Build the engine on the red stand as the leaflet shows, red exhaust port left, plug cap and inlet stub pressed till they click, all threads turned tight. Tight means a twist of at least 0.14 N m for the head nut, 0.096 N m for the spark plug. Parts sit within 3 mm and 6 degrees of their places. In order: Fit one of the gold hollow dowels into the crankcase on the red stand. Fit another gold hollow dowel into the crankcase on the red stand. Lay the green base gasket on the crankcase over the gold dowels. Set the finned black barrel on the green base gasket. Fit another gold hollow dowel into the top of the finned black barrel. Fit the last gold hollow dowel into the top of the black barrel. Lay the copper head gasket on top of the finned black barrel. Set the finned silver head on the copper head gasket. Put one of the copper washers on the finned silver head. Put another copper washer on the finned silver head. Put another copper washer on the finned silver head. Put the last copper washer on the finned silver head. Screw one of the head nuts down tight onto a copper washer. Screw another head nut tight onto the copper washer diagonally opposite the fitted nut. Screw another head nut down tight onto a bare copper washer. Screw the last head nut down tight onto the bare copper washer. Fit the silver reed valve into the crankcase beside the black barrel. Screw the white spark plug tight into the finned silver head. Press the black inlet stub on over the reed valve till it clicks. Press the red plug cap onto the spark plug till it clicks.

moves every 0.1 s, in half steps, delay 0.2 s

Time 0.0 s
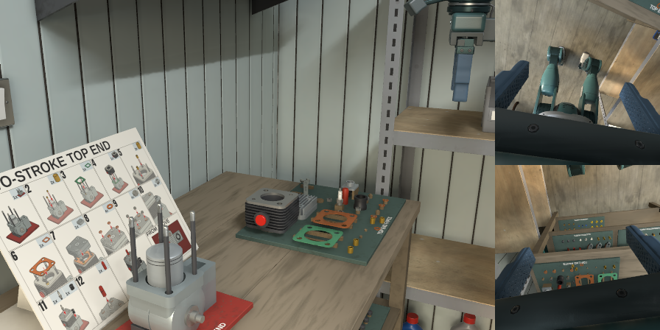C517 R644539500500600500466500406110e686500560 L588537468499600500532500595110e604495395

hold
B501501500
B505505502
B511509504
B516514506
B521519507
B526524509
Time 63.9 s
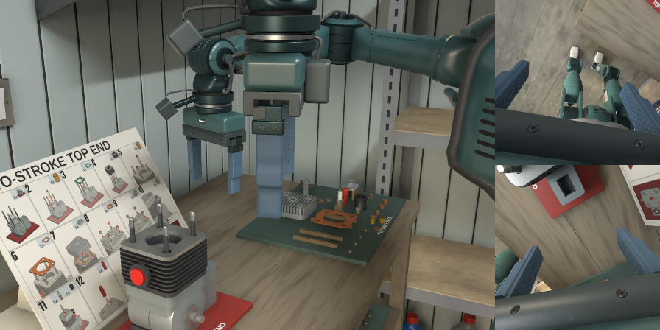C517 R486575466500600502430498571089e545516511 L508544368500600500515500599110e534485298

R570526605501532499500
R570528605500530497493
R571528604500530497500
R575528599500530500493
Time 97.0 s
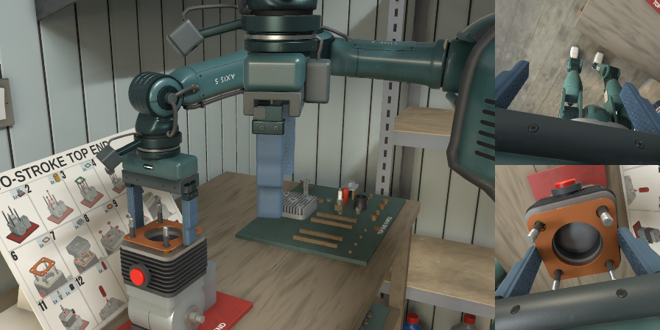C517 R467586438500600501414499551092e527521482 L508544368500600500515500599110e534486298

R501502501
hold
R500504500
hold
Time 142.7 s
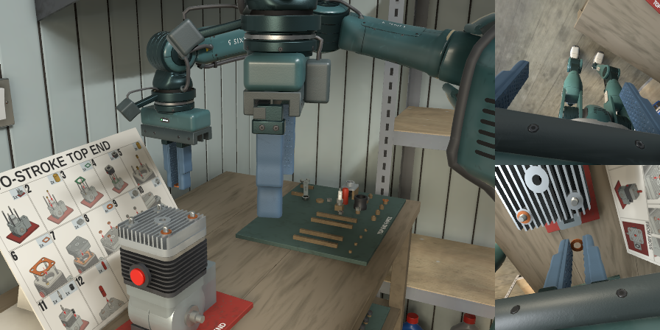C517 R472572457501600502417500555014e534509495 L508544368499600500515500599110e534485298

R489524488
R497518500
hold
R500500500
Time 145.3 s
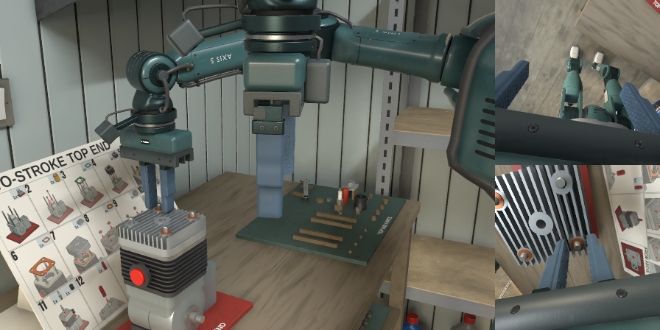C517 R465579449500600502414499551023e529514485 L508544368500600500515500599110e534485298

hold
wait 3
R503482503
R507468510
R523472533500498500500
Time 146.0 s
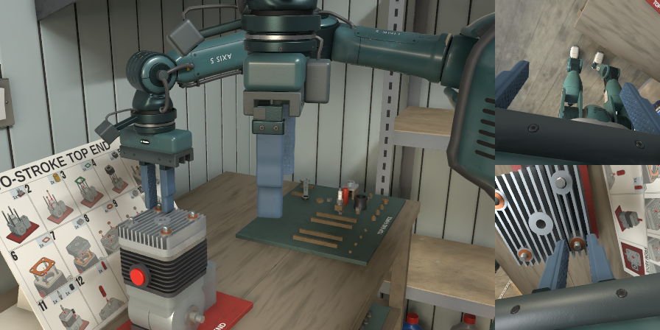C517 R465579449500600502414499551023e529514485 L508544368500600500515500599110e534485298

R544488558
R560498584500498500500e554482589
R570500594500496500500e567484594
R574500598499496499500e577490592
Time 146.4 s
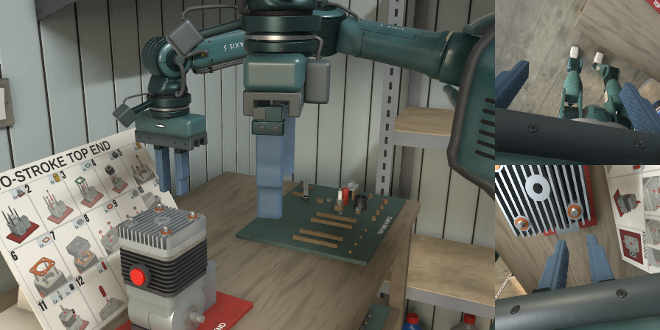C517 R471574458500600502413499550023e533511493 L508544368500600500515500599110e534485298

R575500599499496499500
R575502599500496500500
R580506598500496500500
R580508595
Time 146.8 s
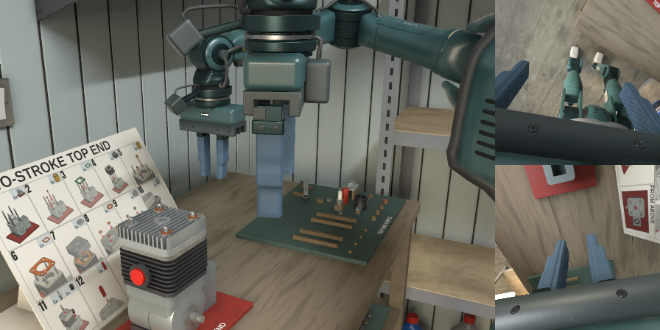C517 R485574476500600502412499548023e549509513 L508544368500600500515500599110e534486298

R581512594500496497500
R581514594501496499500
R583518593500496500500
R584520588500496500500
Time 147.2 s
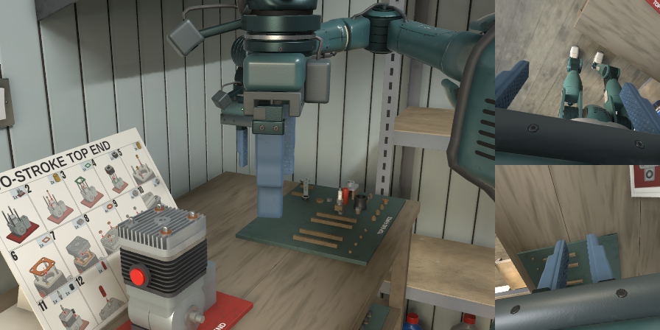C517 R504577499500600501410500545023e569513527 L508544368500600500515500599110e534486298

R586524587501496499500
R587526586501496499500
R588530584
R589532581500496500500
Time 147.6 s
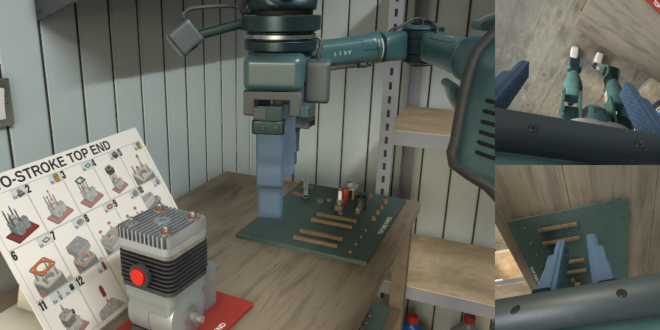C517 R522581518500600501409499542023e592520534 L508544368500600500515500599110e534486298

R590536580
R589536579501496499500e587536481
R589536579e580540476
R590538577500496500500
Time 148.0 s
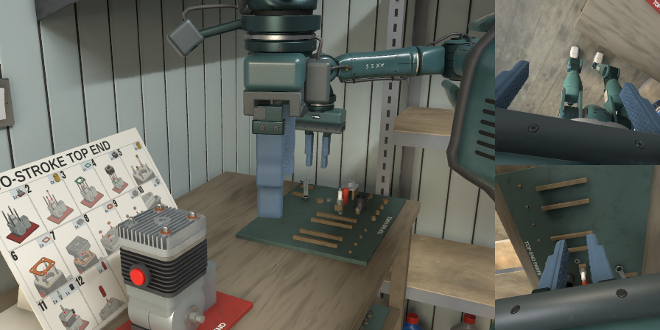C517 R539588533500600501408500540023e614528533 L508544368500600500515500599110e534486298

R591538579500496500503
R591538579501496499500
R589536579501496499500e546514476
R590538577e539516477
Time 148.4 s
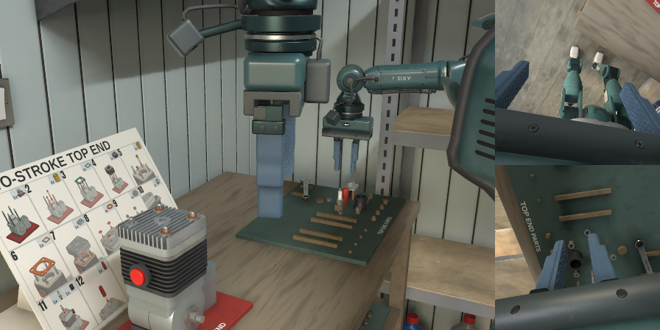C517 R561597552500600500407500537026e631535528 L508544368500600500515500599110e534485298

R590538577500496500500e533510480
R589536576e520510486
R580536570501496499500
R562542554
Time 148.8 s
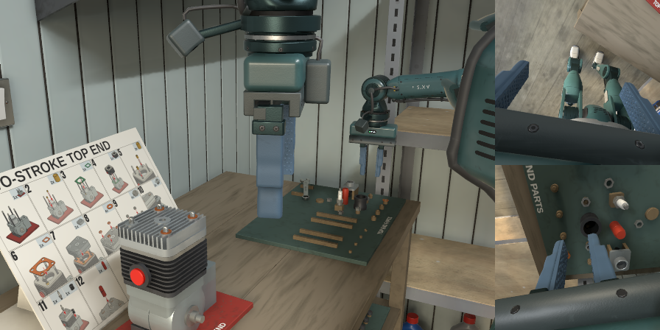C517 R578604566500600500406500535026e639538523 L508544368500600500515500599110e534486298

R542546538
R521542522
R507534507e493512501
R500520500e497510500
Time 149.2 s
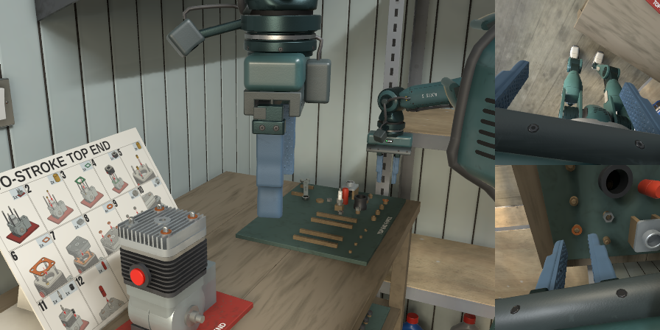C517 R592613577501600500406501533026e640539523 L508544368500600500515500599110e534485298

hold
hold
hold
R500514500
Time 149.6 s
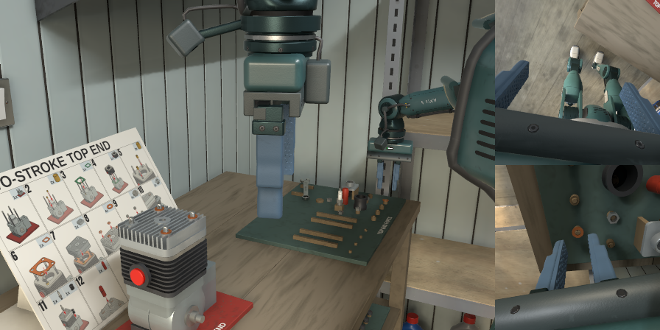C517 R593618578501600500406501533026e639540523 L508544368500600500515500599110e534486298

R500530500
R499534501
R499530501
R499524499
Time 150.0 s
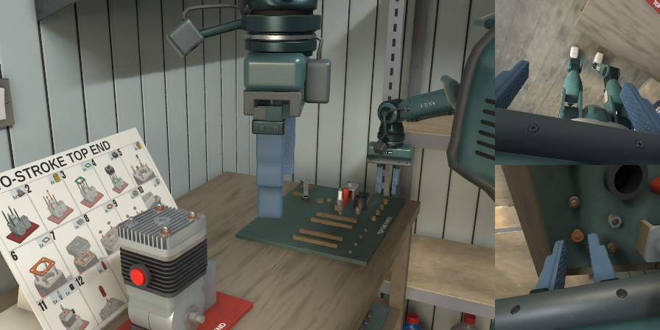C517 R593622578501600500406501533026e638540523 L508544368500600500515500599110e534486298

R500520500
hold
R500504500
hold
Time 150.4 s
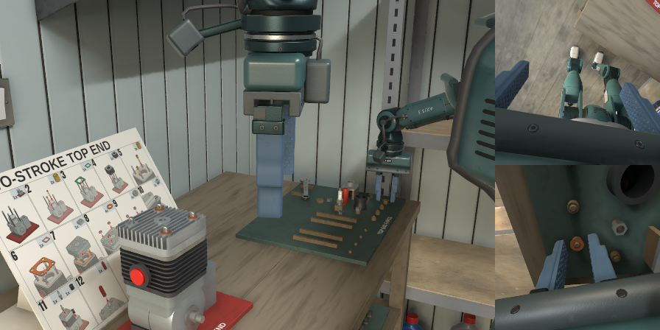C517 R593626578501600500406501533026e636541524 L508544368500600500515500599110e534486298

R501500499500500500496
hold
hold
R500500500500500500496
hold
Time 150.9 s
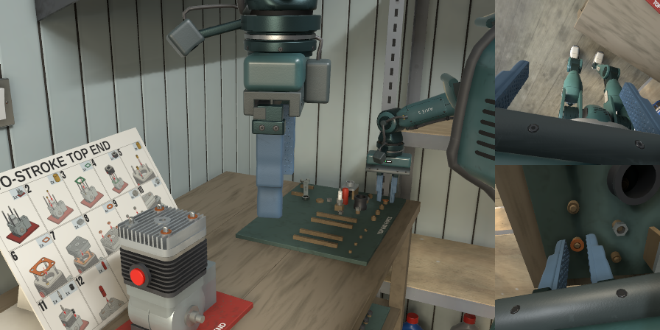C517 R593626578501600500406500533022e636541524 L508544368500600500515500599110e534486298

R500500500500500500496
hold
R500500500500500500496
hold
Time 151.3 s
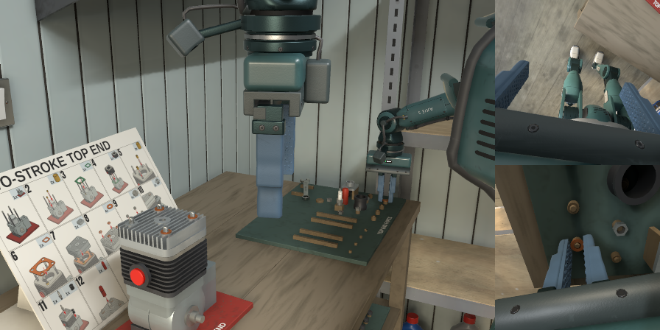C517 R593626578501600500406500533015e636541524 L508544368500600500515500599110e534486298

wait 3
R500482500e507502496
R497466497e513498493
R483460485500496500500e511494495
R467462471500490500500
R447460456500486500500
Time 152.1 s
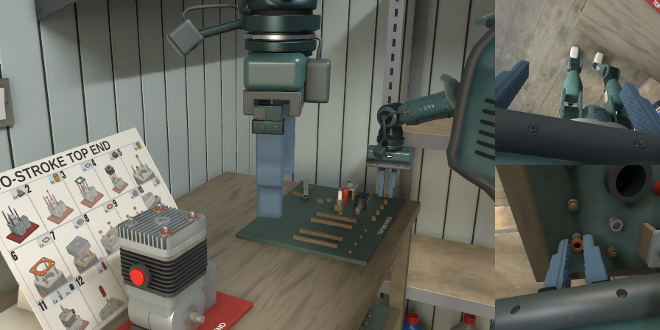C517 R593622578501600500406500533015e637541524 L508544368500600500515500599110e534485298

R433458445500482500500
R422452436500478500500e493490507
R417448430497476500500e483494511
R415444429497476500500e476490515
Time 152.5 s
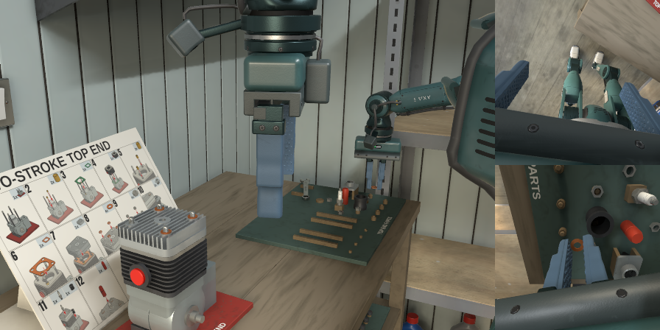C517 R581613568501600501402500522015e638538524 L508544368500600500515500599110e534485298

R413444429500476500500e464486520
R414446427500476500500e456484523
R414444427500476500500e448482524
R415446429499478501500
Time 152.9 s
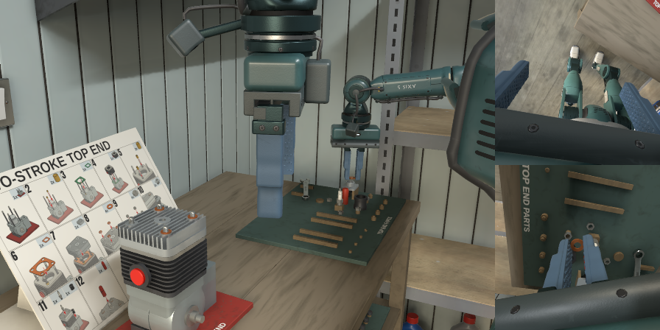C517 R562601553501600501400500504015e633536527 L508544368500600500515500599110e534486298

R415446429499478501500
R415448429500476500500
R415450426499476499500
R416452423499476499500
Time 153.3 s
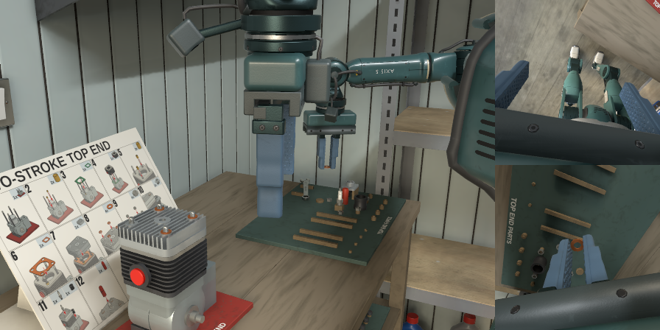C517 R544589538500600501401500487015e621531532 L508544368499600500515500599110e534485298

R416456420500476500500
R417460419499476501500
R417464416499476501500e403450491
R417470413499476501500e397452482
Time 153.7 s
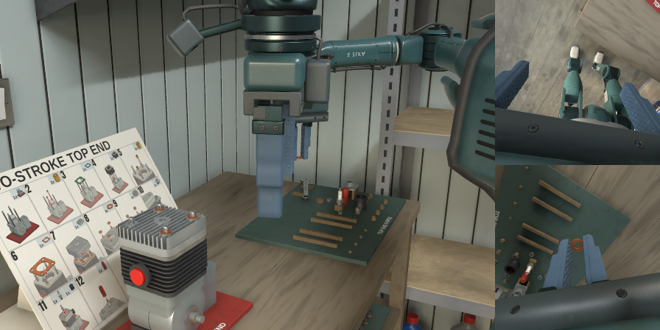C517 R526579521500600502405501470015e602523535 L508544368499600500515500599110e534485298

R417472413500478500500e397456473
R420480408500478500500
R422482406499476501500
R422488403499476501500
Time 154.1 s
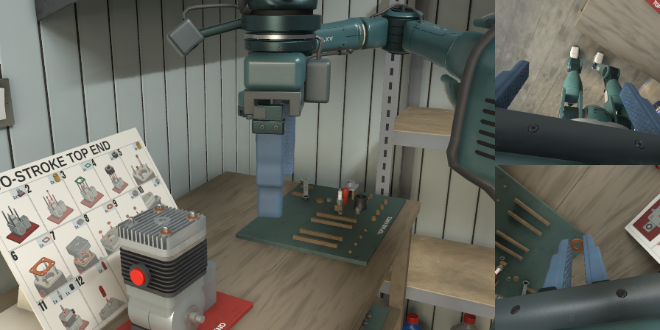C517 R508573503500600502411501454015e580513531 L508544368499600500515500599110e534485298

R425492403499476501500
R425496401501476501500
R425498401501476501500e410490426
R426500399499476501500e418490420
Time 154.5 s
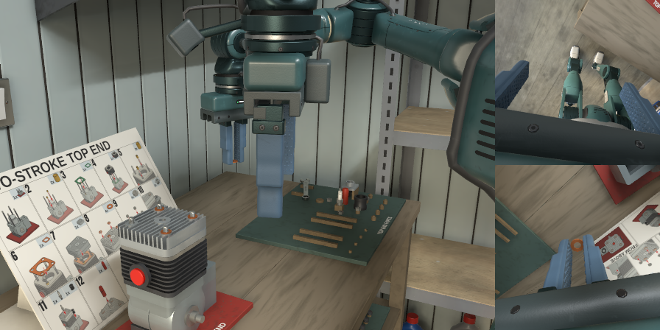C517 R491570482500600501421501439015e559509521 L508544368499600500515500599110e534485298

R427502401499476501500
R427502401499478501500
R426500402500478503500
R429500405501478501500
